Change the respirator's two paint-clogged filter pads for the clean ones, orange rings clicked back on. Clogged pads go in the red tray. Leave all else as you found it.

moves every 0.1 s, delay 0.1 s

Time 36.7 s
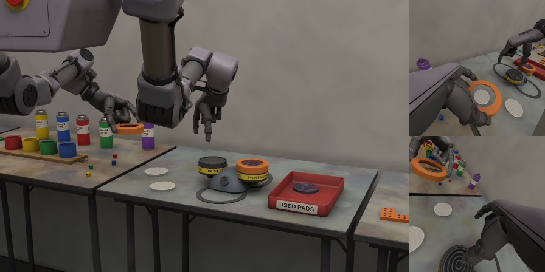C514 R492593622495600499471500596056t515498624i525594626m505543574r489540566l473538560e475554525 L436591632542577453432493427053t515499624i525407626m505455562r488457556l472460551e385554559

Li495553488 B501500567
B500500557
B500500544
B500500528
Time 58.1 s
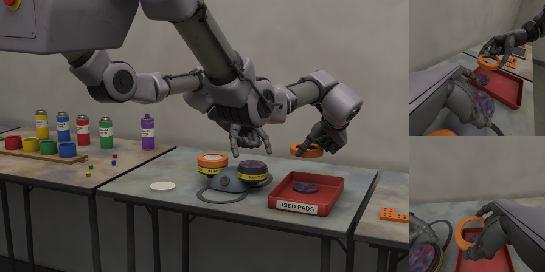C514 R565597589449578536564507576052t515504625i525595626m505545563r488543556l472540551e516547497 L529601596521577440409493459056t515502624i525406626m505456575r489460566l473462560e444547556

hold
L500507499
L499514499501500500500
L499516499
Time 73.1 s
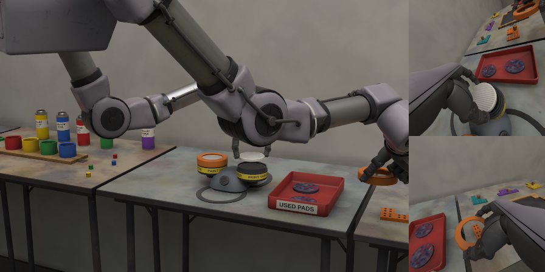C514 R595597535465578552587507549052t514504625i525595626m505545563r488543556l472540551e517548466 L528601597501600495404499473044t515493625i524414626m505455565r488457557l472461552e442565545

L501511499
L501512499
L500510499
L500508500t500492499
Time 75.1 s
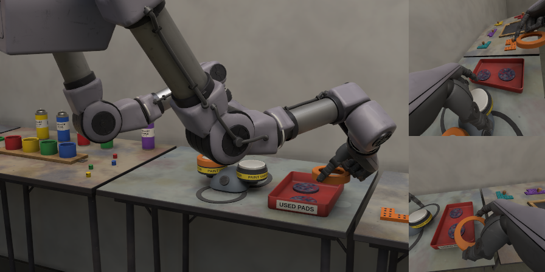C514 R570598540452578541571507570052t516503625i525595626m505545563r488543556l472540551e503555468 L525596587508597478406500465067t515508624i526398625m505456571r489459562l473462557e437566543

L486491473482493494500l500500502
L486492473483493494500
L486492472483493494500r500500501
L486492472482493494500
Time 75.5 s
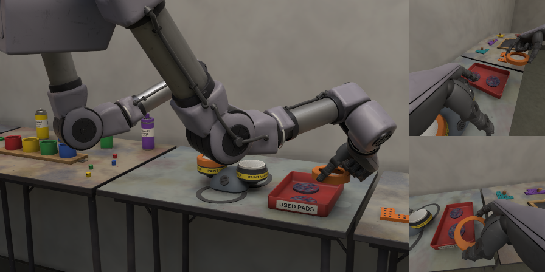C514 R570598540452577541571507570052t516503625i525595626m505545563r488543556l472540551e504555468 L519592575519588457410498456068t515510624i526398626m505457574r489460566l473462560e427569539

Rt504544492 L487492473482493494500
L486493473483493494500
L488494475485493495500
L491495480488495496500
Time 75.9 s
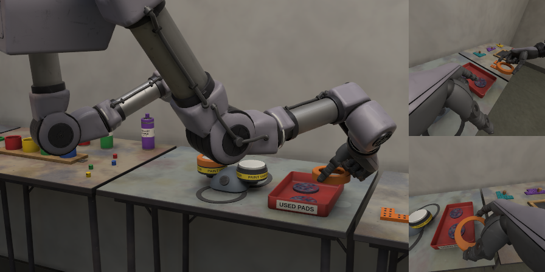C514 R570598540452577541571507570052t515503625i525595626m505545563r488543556l472540551e504555468 L514588564531574440415494448068t515510624i526399626m505457574r489460566l473462560e416570533

L495496489492497497500
hold
L500500500
hold
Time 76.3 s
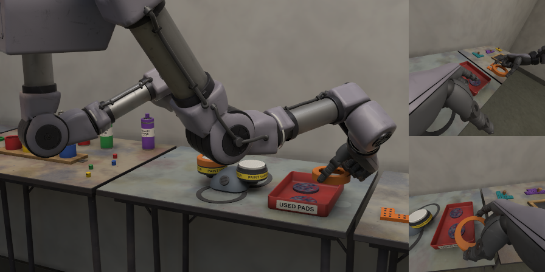C514 R570598540452577541571507570052t515503625i525595626m505545563r488543556l472540551e504555468 L512587559536567435417492445068t515510624i526399626m505457574r489460566l473462560e411570529

B500500501
B500500509
B500500523
B500500540
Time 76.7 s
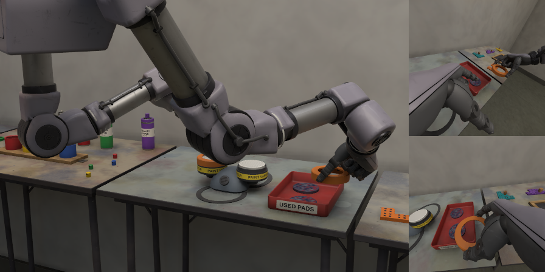C514 R569598542451578540570507571052t514503625i525595626m505545563r488543556l472540551e504555468 L512587560537567435417492444068t515510624i526399626m505457574r489460566l473462560e410570529

B500500553
B500500565
B500500573
B500500575
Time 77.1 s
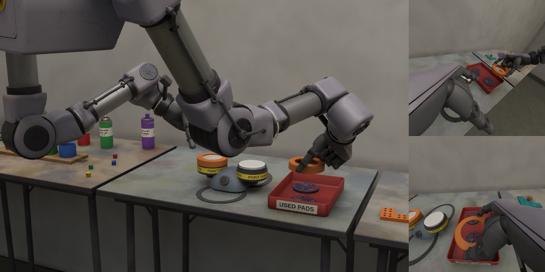C514 R558598563446577532558507581052t514503625i525595626m505545563r488543556l472540551e504555478 L498587572547567442427492432068t515510624i526399626m505457574r489460566l473462560e404570526

B500500574
B500500567
B500500557
B500500544
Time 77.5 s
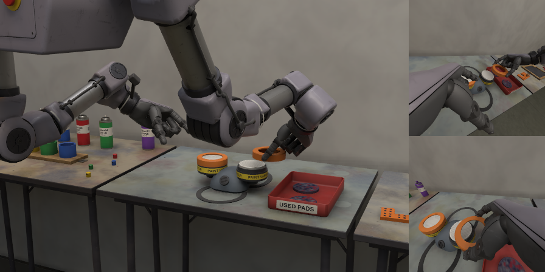C514 R538598587440577521541507591052t514503625i525595626m505545563r488543556l472540551e503555494 L478587584557567453442492419068t515510624i526399626m505457574r489460566l473462560e395570519

B500500528
B500500511
hold
hold
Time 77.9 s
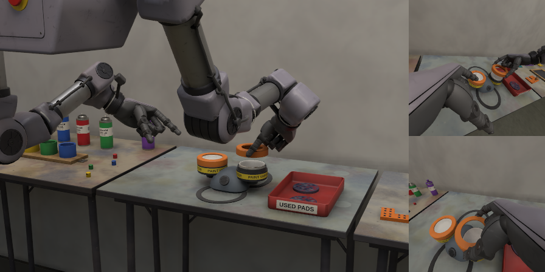C514 R530598594439578516534507594052t514503625i525595626m505545563r488543556l472540551e501555500 L470587587560567457448492415068t515510624i526399626m505457574r489460566l473462560e391570516

hold
hold
R499510501
R498519501
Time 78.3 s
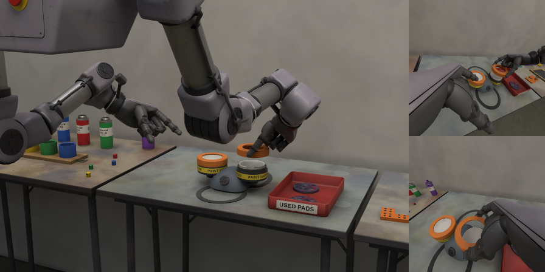C514 R531598594439578517535507594052t514503625i525595626m505545563r488543556l472540551e502555500 L470587586560567456448492415068t515510624i526399626m505457574r489460566l473462560e391570516

R498522501
R499519500
R500514500500500499500
R501509500
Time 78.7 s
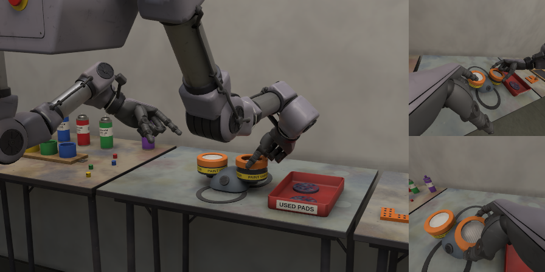C514 R530607594439577517534507594052t514503625i525595626m505545563r488543556l472540551e502555500 L470587586560567457448492415068t515510624i526399626m505457574r489460566l473462560e391570516

R500505500
hold
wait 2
R500503500
R500506500
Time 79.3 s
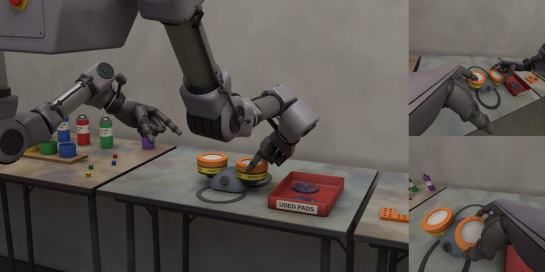C514 R530608594440578517535507594052t514503625i525595626m505545563r488543556l472540551e503555500 L471587586560567457448492415068t515510624i526399626m505457574r489460566l473462560e391570516

R500508500
R499511499
R498513499
R498515498t502550491i496452492
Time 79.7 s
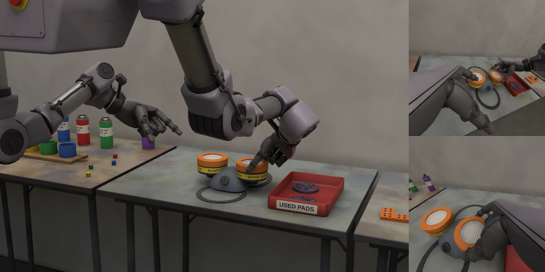C514 R531609594439578517534506594053t517501625i525594626m505545562r488543556l472540551e503554501 L471587586560567457448492415068t515510624i526399626m505457574r489460566l473462560e391570516

R497517497
R497518496
hold
hold
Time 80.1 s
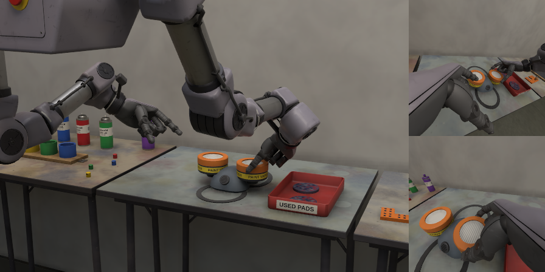C514 R531609595440578518534504594054t518500624i525592626m505544561r488543556l472540551e504554501 L471587586560567457448492415068t515510624i526399626m505457574r489460566l473462560e391570516

hold
R499501500499500501500t500527500i498476500
R500501500500500500500t499500500i500500501m500500501
Rt500499500i500499500m500500499
R501501500t501499500i500500499
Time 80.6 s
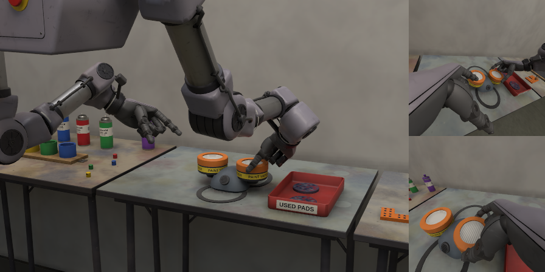C514 R531609595440578518534504594055t517499624i525593626m505545562r488543556l472540551e504554501 L470587587560567456448492415068t515510624i526399626m505457574r489460566l473462560e391571516

R500497500i500500499
R499491499t500501500i500501500
R499482496500501501500t500497500i500505501m500499501
R499475490500503501500t499492499i501509499m500499506r500498504l500499504
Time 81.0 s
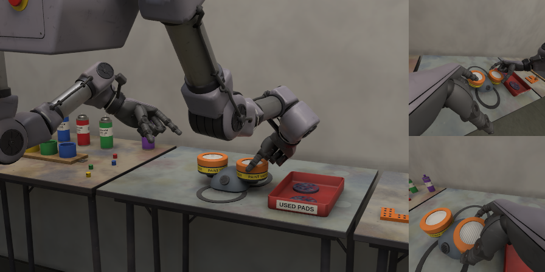C514 R531608595440578518534504594058t518497624i525595625m505544561r488543556l472540551e503554501 L470587587560567457448492415068t515510624i526399626m505457574r489460566l473462560e391571516

R497474475501507503500t498492499m500497507r500497506l501497505
R494475461502510505500t498496499i500503499m500498507r500497507l501498506
R493479449502513507500t498499500m500500506r500499506l500499504
R493481446502514507500m500501505l500500503
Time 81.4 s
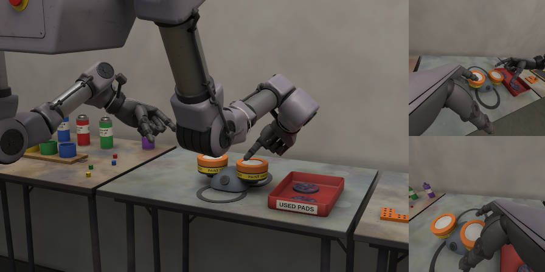C514 R530597586440576525542504590069t516489623i526603625m505542568r489540562l473538556e496562490 L471587587560567456448492415068t515510624i526399626m505457574r489460566l473462560e391570516

R492484449502513507500m500502504l500500502
R493484452502513507500t500501500r500500501
R494488462501510506500
R496492474501507504500m500500501
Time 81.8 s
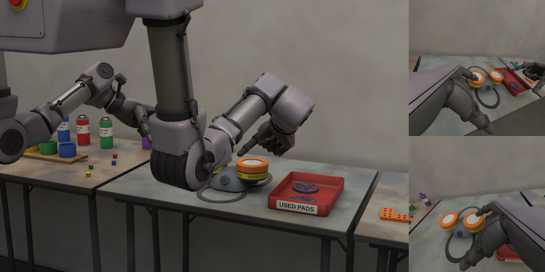C514 R527590566440570539559506581069t515489623i526603625m505543573r489540565l473538559e487569469 L470587586560567456448492415068t515510624i526399626m505457574r489460566l473462560e391570516

R498496487
hold
hold
hold
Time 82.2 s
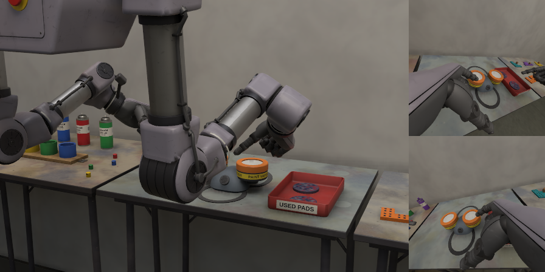C514 R526587559440567543564508577069t515490623i526603625m505543574r489540566l473538559e484570461 L470587586560567456448492415068t515510624i526399626m505457574r489460566l473462560e391570516

R500500500
hold
hold
hold
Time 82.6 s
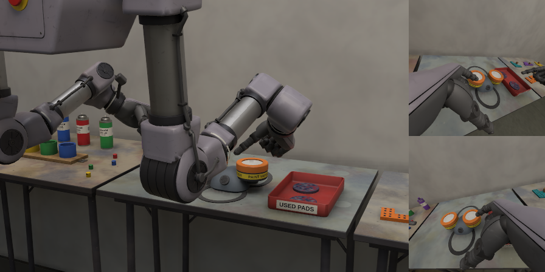C514 R526587559440567543564508577069t515490623i526603625m505543574r489540566l473538559e485570461 L470587586560567457448492415068t515510624i526399626m505457574r489460566l473462560e391570516

hold
hold
hold
hold
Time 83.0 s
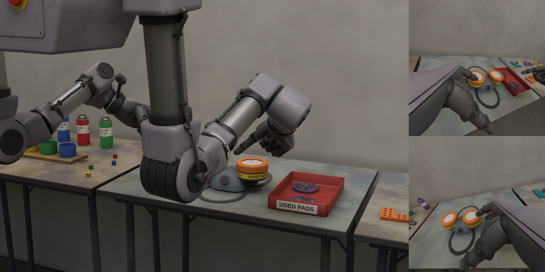C514 R526587559440567543563508577069t515490623i526603625m505543574r489540566l473538559e485570461 L470587586560567457448492415068t515510624i526399626m505457574r489460566l473462560e391570516

hold
hold
hold
hold
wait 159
done
